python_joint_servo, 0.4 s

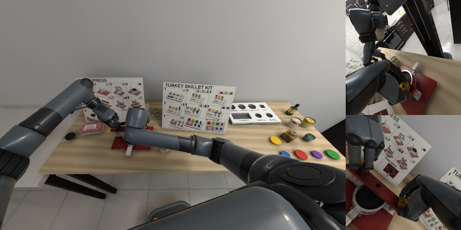R joints 37 15 -56 103 3 -97 75, 538 35 130, 1 1 -100, 99 -17 1, 22, tips 15 26 123, 25 64 125, 6 65 124, -14 42 56. L joints 57 45 -47 69 106 -98 -98, 581 198 130, 1 -3 -100, 63 78 -2, 22, tips 17 -27 124, 25 -66 125, 6 -66 124, -14 -42 56. Torso joints 791. Base. Camera 126 -21 645, 65 -18 -74, -27 -96 0
right.servo_j([0.638, 0.269, -0.970, 1.800, 0.055, -1.693, 1.302])
right.gripper.move(0.022)
right.move_thumb(0.015, 0.026, 0.123)
right.move_index(0.025, 0.064, 0.125)
right.move_middle(0.006, 0.065, 0.124)
right.move_ring(-0.014, 0.042, 0.056)
left.servo_j([0.991, 0.785, -0.818, 1.208, 1.853, -1.709, -1.704])
left.gripper.move(0.022)
left.move_thumb(0.017, -0.027, 0.124)
left.move_index(0.025, -0.066, 0.125)
left.move_middle(0.006, -0.066, 0.124)
left.move_ring(-0.014, -0.042, 0.056)
torso.move(0.791)
base.move(0.000, 0.000, 0.000)

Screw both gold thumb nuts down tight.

right.servo_j([0.644, 0.266, -0.971, 1.794, 0.059, -1.697, 1.296])
right.gripper.move(0.024)
right.move_thumb(0.015, 0.025, 0.123)
right.move_index(0.025, 0.065, 0.125)
right.move_middle(0.006, 0.066, 0.124)
right.move_ring(-0.013, 0.042, 0.057)
left.servo_j([0.992, 0.784, -0.821, 1.210, 1.850, -1.712, -1.695])
left.gripper.move(0.024)
left.move_thumb(0.017, -0.027, 0.123)
left.move_index(0.025, -0.068, 0.125)
left.move_middle(0.006, -0.068, 0.124)
left.move_ring(-0.013, -0.042, 0.057)
base.move(0.000, 0.000, -0.001)
